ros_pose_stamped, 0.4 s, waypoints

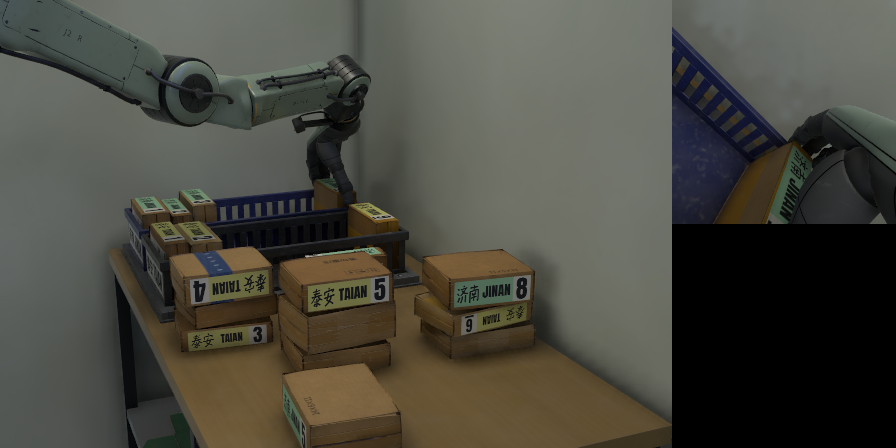R 798 281 101, 19 -2 -98, 13 99 1, 115, tips 20 -18 144, 28 134 143, 6 132 148, -16 128 145. Base. Camera -23 -1221 521, 46 84 -27, 88 -48 -1
pose: {position: {x: 0.7976, y: 0.2814, z: 0.1006}, orientation: {x: 0.067, y: 0.993, z: -0.002, w: 0.094}}
gripper: {position: 0.1152}
thumb: {thumb_x: 0.0201, thumb_y: -0.0179, thumb_z: 0.1436}
index: {index_x: 0.0277, index_y: 0.1336, index_z: 0.1434}
middle: {middle_x: 0.0059, middle_y: 0.1319, middle_z: 0.1477}
ring: {ring_x: -0.0158, ring_y: 0.1279, ring_z: 0.1446}
base: {forward: 0.0000, left: 0.0000, turn_left: 0.000}

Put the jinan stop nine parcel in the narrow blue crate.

pose: {position: {x: 0.7992, y: 0.2794, z: 0.0984}, orientation: {x: 0.069, y: 0.993, z: -0.003, w: 0.096}}
thumb: {thumb_x: 0.0180, thumb_y: -0.0109, thumb_z: 0.1448}
index: {index_x: 0.0272, index_y: 0.1262, index_z: 0.1461}
middle: {middle_x: 0.0062, middle_y: 0.1196, middle_z: 0.1498}
base: {forward: -0.0001, left: 0.0000, turn_left: 0.000}
